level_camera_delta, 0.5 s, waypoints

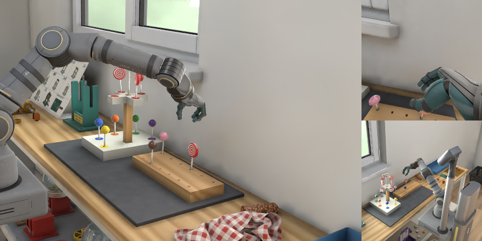R 37 341 1292, -23 83 51, 94 5 34, 32, tips 13 17 104, 18 62 105, 3 61 105. Base. Camera 546, 1 26 96, 100 -5 0

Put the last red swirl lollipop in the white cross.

R530560468499503501500t500500500i500500500m500500500 B500500500
